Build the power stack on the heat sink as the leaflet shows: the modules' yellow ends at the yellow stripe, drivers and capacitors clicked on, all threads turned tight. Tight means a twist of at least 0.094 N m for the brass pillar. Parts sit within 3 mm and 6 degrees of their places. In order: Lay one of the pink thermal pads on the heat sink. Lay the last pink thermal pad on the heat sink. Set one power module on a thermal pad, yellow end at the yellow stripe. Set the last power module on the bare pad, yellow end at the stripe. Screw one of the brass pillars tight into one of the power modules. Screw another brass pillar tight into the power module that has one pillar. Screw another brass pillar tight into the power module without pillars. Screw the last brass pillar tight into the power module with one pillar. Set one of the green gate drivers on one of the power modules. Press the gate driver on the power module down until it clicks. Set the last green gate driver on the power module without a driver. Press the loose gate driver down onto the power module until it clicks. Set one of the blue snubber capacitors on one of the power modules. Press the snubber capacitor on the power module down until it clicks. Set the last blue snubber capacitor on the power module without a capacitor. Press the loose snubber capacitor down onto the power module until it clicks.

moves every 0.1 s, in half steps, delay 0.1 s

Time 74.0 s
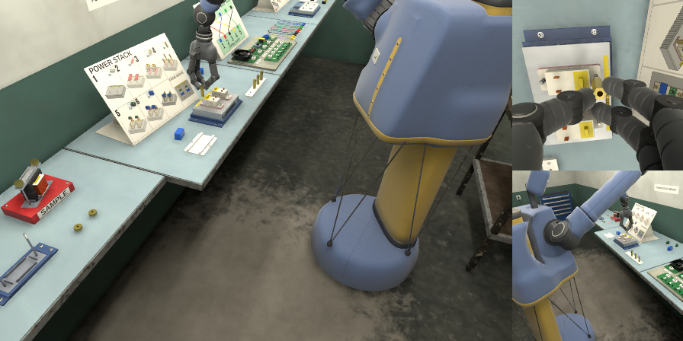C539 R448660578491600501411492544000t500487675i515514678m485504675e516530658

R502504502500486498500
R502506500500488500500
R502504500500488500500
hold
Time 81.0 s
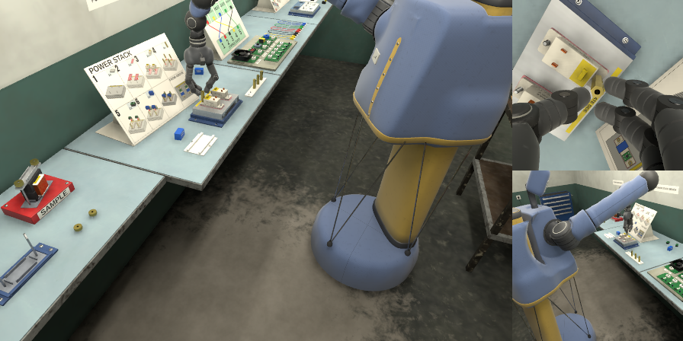C539 R446666578500600500405500469011t500480677i515517679m485509676e506552665

R497496493500398500500m500505501e503476478
R497496493500398500500
R499496494500398502500i500500499e507472479
R499498494498396500500m500501500
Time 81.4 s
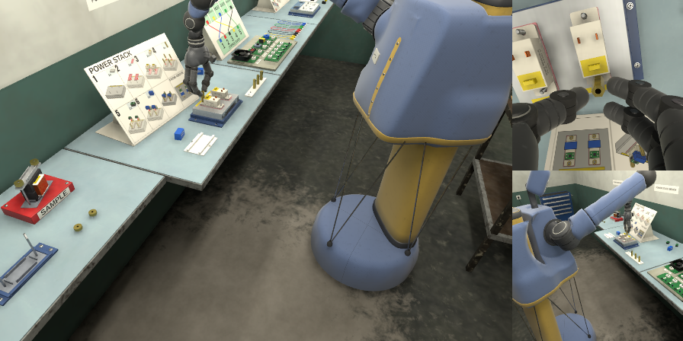C539 R444665578501600500449500414017t500479677i515519679m485518678e507547661

R501496492498396500500e508472477
R501496492500394500500e506472475
R504496490500394502500e508470473
R504498490500394502500e508472473
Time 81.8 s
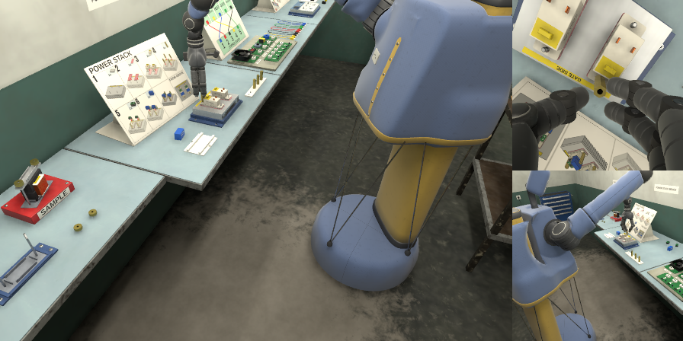C539 R444665577501600500522500402017t500479677i515519678m485519678e510540657

R505498493500396500500e510472473
R507496495500394500500e510472473
R507496495500392500500
R507496495498392500500e515468472
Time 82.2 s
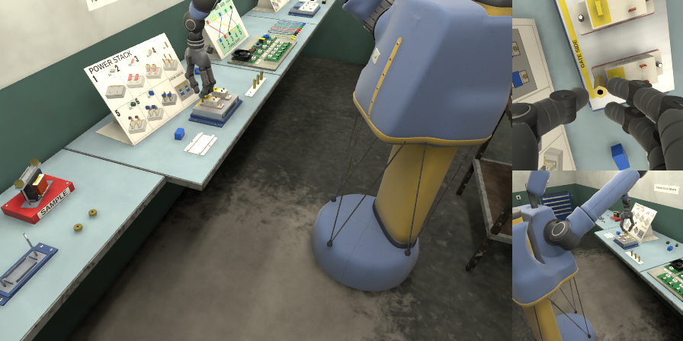C539 R445666575500600501583500445018t500479677i515519678m485519678e512533651

R509498495498390500500
R509496497498390502500
R511496498500390502500e517468470
R510496500500390500500e518466464
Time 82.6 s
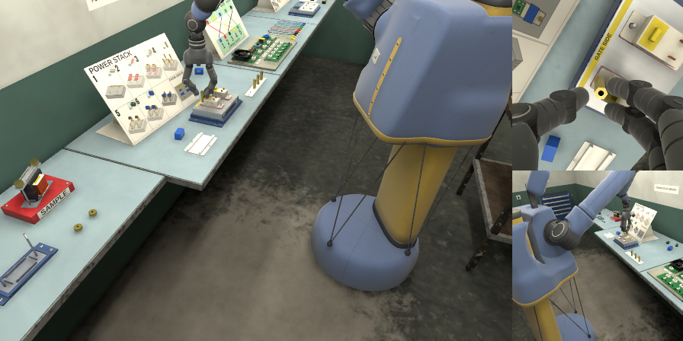C539 R446665575500600500598500520018t500479677i515519678m485519678e516526646

R510496502500390500500e515470466
R508498503498394500500e509484481
R505498505498398500500e503496496
R503498505500400500500e497504506
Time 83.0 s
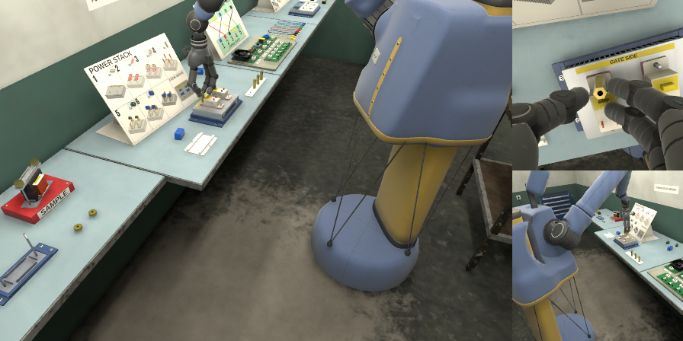C539 R447665575500600500555500584018t500479677i515519678m485519678e520519639

R503496505500402502500e497506508
R504496503500404500500e497508508
R504496503500404500500e495508505
R502498502500410500500e493510509
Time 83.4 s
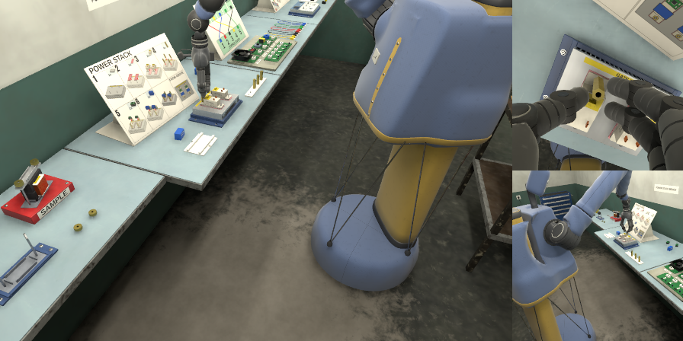C539 R448665577500600500487500599018t500479677i515519678m485519678e520519641

R501498504500424500500e487520520
R501500504500446500500e484528526
R500498500500472500500
hold
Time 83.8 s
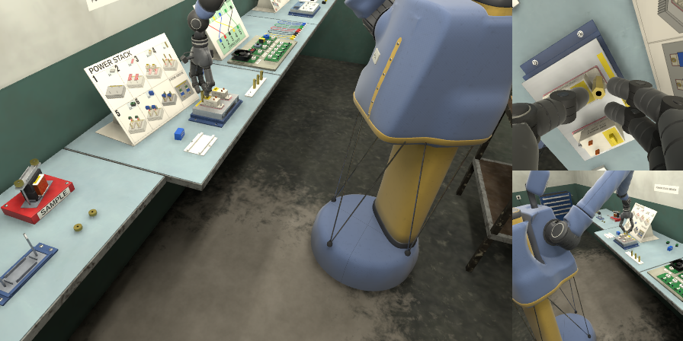C539 R448665577500600500437500578018t500479677i515519678m485519678e519521644

R503496496
hold
R502498498500502500500t500506500i500496500m500495500
R502498498500504500500e490516513
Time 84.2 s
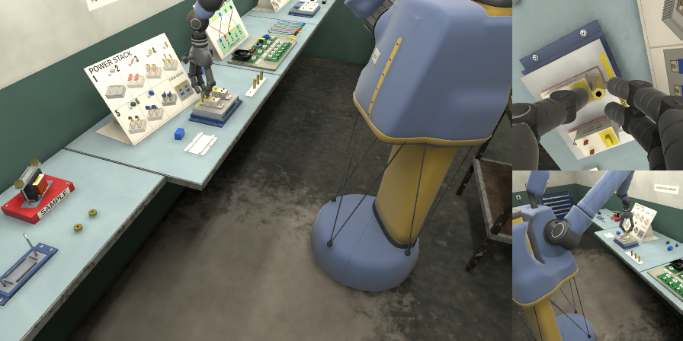C539 R448665577500600500434500575018t500479677i515519678m485519678e519521644

R502498498500506500500t500506500i500496500m500495500e487524520
R502498498500508500500t500506500i500496500m500495500e485526520
R502498498500510500500t500501499i500496500m500495500e485524518
R502498498500510500500t500500499i500501500m500495500e485524516
